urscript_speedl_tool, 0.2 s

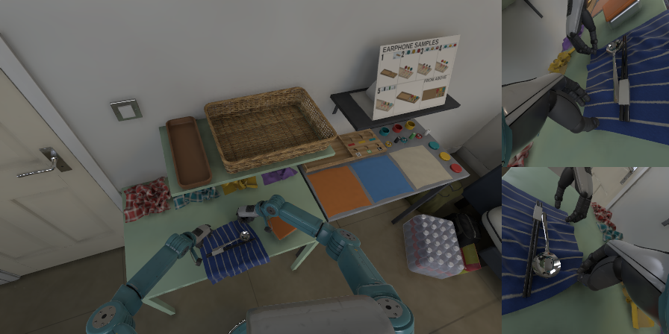R 37 1072 458, -4 100 0, -96 -4 28, 0, tips 16 45 122, 22 55 125, 5 53 123. L -136 1074 364, 1 100 2, -49 2 -87, 38, tips 15 -20 124, 22 -73 125, 4 -73 126. Base. Camera 1095, 5 81 58, 100 -6 0

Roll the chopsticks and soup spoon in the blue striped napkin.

speedl(in_tool([0.000, 0.000, 0.000, 0.00, 0.00, 0.00]), a=5) # right
rq_move(255) # right
set_thumb([0.000, 0.000, 0.000]) # right
set_index([0.000, 0.000, 0.000]) # right
set_middle([0.000, 0.000, 0.000]) # right
speedl(in_tool([-0.001, 0.001, 0.030, 0.00, 0.00, 0.00]), a=5) # left
rq_move(155) # left
set_thumb([0.000, 0.000, 0.000]) # left
set_index([0.000, 0.000, 0.000]) # left
set_middle([0.000, 0.000, 0.000]) # left
set_base([0.000, 0.000, 0.00])
